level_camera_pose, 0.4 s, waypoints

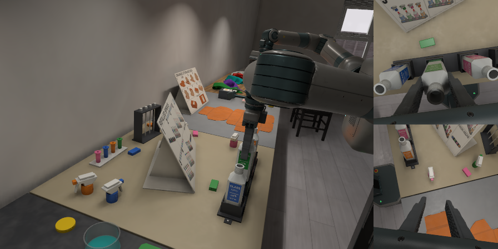R 381 249 1346, -24 94 -25, -73 0 69, 47. L 247 397 808, 0 100 0, 36 0 93, 54. Base. Camera 563, 3 36 93, 100 -9 0
R595562586476594475427500569047 L562599452500600500536500593054 B500500500

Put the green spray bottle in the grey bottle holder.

L562608452500600500536500593050
